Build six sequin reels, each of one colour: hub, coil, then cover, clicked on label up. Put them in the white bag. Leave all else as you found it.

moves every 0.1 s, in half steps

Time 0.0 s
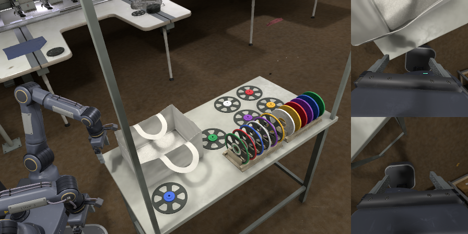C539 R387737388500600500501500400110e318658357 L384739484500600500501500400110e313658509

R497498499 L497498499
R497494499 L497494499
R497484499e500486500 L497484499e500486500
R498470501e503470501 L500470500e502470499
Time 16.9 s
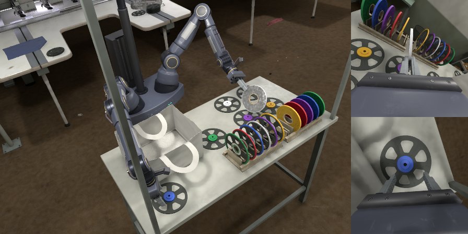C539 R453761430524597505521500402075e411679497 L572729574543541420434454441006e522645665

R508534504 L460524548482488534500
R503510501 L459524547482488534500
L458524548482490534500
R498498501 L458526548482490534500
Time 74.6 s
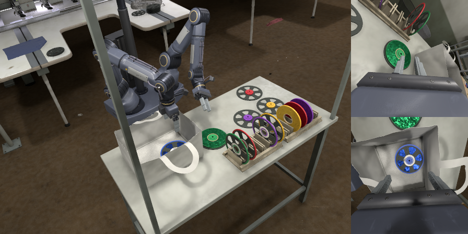C539 R469713497500600500545500410103e404631536 L515735544521547415439438451026e515637627

R498498501500512500500 L513492448510500462500
R500504500500506500500 L521496431510500462500
L524496421512502461500
L526498420510502462500
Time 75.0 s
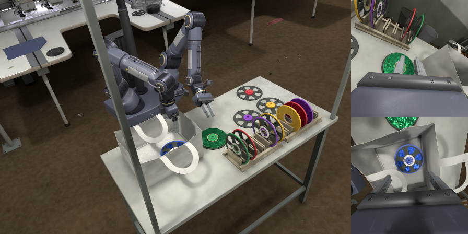C539 R469713496500600500541500409103e405631536 L520734529533546418424461447026e508637613

L526498420510502462500
L526496420510500462500
L524496421509500463500e447520425
L523496427508502466500
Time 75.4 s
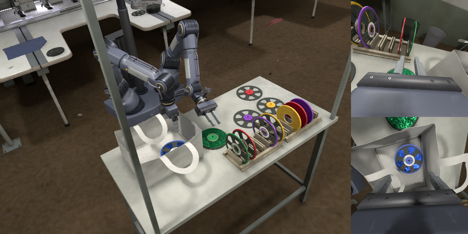C539 R469713497500600500541500409103e405631536 L525734512544541420417486446026e498640597

L520496436508502468500
L516496456506500477500
L508498476504500488500
L503498491501500494500
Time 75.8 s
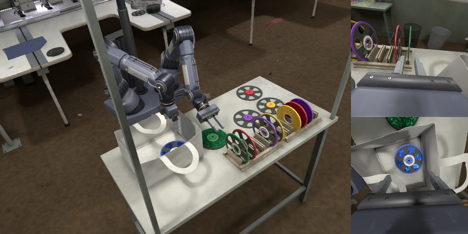C539 R469713496500600500541500409103e405631536 L527734503549538422415500447026e491644589

hold
hold
hold
hold
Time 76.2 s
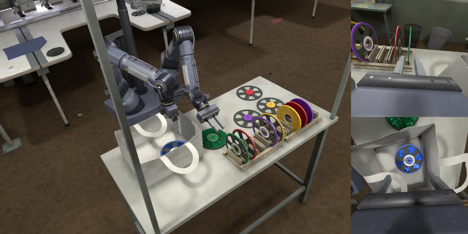C539 R469713496500600500541500409103e405631536 L527734503550537422415501447026e491644588

hold
hold
R501498504 L501500504
hold
